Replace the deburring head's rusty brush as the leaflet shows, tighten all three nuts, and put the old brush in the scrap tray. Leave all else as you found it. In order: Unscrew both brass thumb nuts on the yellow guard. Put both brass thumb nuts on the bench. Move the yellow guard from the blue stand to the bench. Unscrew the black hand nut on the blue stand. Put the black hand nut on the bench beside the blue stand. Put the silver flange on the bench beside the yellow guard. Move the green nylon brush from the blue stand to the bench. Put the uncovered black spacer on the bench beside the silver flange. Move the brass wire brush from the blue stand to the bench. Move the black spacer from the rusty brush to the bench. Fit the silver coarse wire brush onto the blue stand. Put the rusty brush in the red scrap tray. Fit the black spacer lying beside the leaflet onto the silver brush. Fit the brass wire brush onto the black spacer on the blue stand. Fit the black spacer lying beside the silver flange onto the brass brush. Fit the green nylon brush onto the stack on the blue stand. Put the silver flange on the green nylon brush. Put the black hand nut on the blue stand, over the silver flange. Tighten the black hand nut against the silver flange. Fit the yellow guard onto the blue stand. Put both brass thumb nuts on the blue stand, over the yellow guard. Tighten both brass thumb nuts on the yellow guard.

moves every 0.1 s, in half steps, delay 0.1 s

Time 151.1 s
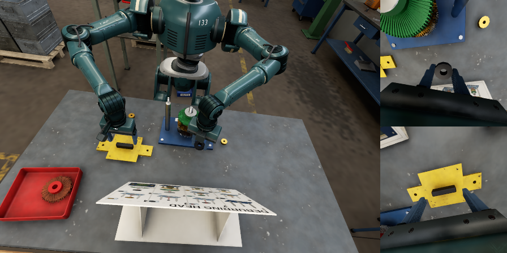C551 R451662353500600500400500506089e409592413 L529651349500600500595500469040e584580395

L487428538500404500500
L487432544501404501500
L486434548503404500500e504444518
L481442558501404499500e501440521
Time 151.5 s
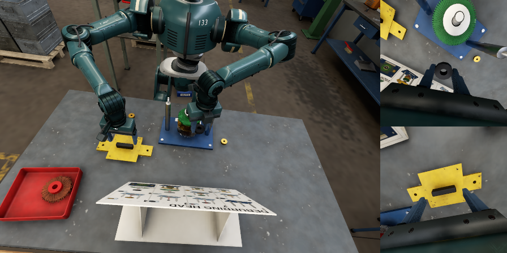C551 R451662353500600500400500506089e409592413 L526636358499600500592501538040e587569398

L477454568500406500500e500444523
L474474576500408500500e498454521
L476490578501414501500e494460520
L478502566501434501500
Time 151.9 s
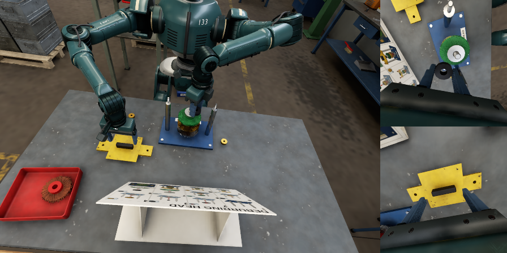C551 R451662353500600500400500506089e409592413 L521628372500600499547500588040e587557403

L486506545501456501500
L491506523503478500500
hold
L500500500
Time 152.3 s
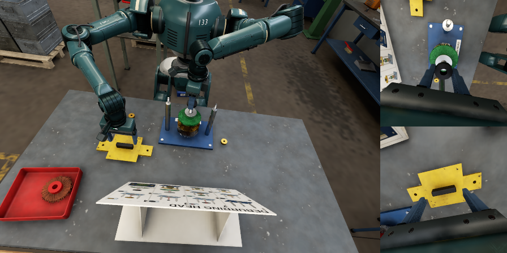C551 R451662353500600500400500506089e409592413 L518629381500600501521499598040e586553405

hold
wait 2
L499508501
L499516501
L499522501497500500500
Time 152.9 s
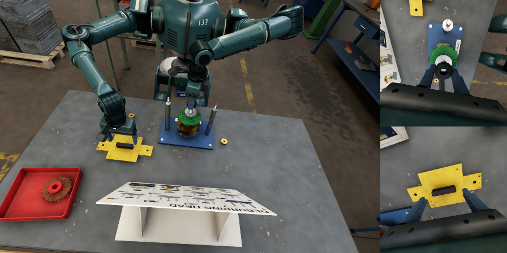C551 R451662353500600500400500506089e409592413 L518630381500600501521499598040e585554405

L500524500
L500526500500500500500
L499530501
L497518500
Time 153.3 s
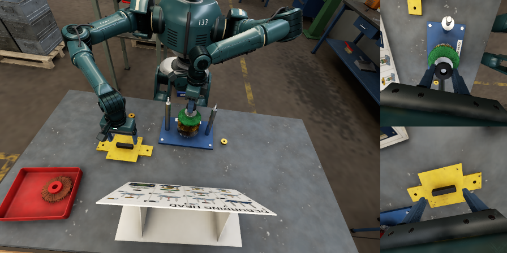C551 R451662353500600500400500506089e409592413 L518634381500600500521500598040e585555404

hold
L497504500
hold
L497504500500508500500
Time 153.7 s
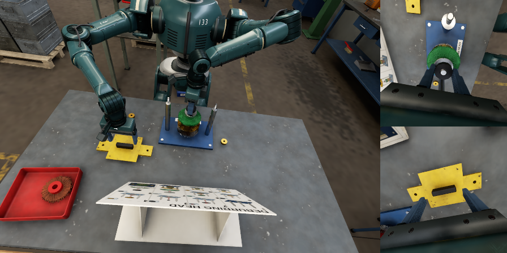C551 R451662353500600500400500506089e409592413 L518636381500600500521500598040e585556403

L497504500500544500500
L497504500500584500500
L497504500500606500500
L497504500500610500500
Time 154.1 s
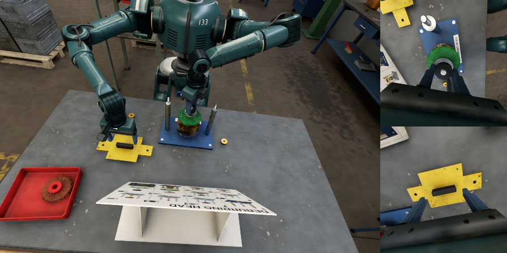C551 R451662353500600500400500506089e409592413 L518636381500600500558500581040e586558403

L497504500500610500500e507520493
L497504500500610500500
L499504499500608500500
L499504499500610500500
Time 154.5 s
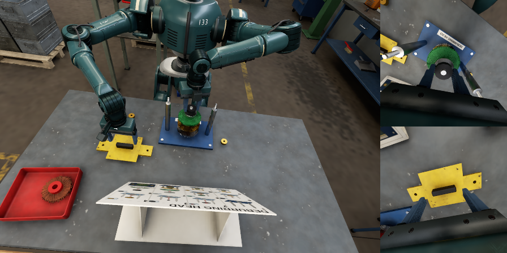C551 R451662353500600500400500506089e409592413 L518636381500600500600500505040e588564401

L499504499499610499500
L499504499499610499500e503516494
L499504499499610499500
L499504499499612499500
